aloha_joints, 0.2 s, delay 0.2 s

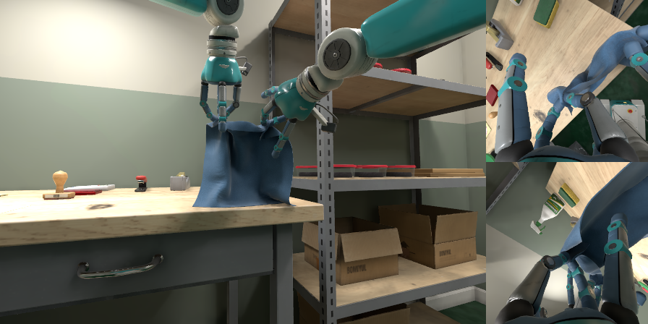R joints 114 15 -82 56 90 -19 -68, 620 217 1092, 53 80 -29, -83 56 2, 0, tips 0 -4 125, 83 0 119, 0 9 125, -75 0 122. L joints 144 62 -121 87 -71 79 -14, 555 310 1097, 38 26 -89, 59 -81 1, 0, tips 0 1 121, 78 0 121, 0 -12 121, -78 0 121. Torso joints 309. Camera 158 42 975, 88 47 5, 47 -88 0
[2.507, 1.082, -2.119, 1.516, -1.238, 1.387, -0.238, 0.00, 0.000, 0.001, 0.121, 0.078, 0.000, 0.121, 0.000, -0.012, 0.121, -0.078, 0.000, 0.121, 1.993, 0.268, -1.435, 0.969, 1.577, -0.331, -1.185, 0.00, 0.000, -0.004, 0.125, 0.083, 0.000, 0.119, 0.000, 0.009, 0.125, -0.075, 0.000, 0.122, 0.309]

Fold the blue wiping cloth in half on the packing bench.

[2.587, 1.048, -2.075, 1.521, -1.161, 1.499, -0.178, 0.00, 0.000, -0.018, 0.105, 0.078, 0.000, 0.121, 0.000, 0.020, 0.097, -0.078, 0.000, 0.121, 2.010, 0.416, -1.334, 1.121, 1.757, -0.473, -1.388, 0.00, 0.000, 0.012, 0.114, 0.084, 0.000, 0.118, 0.000, -0.014, 0.111, -0.075, 0.000, 0.122, 0.310]
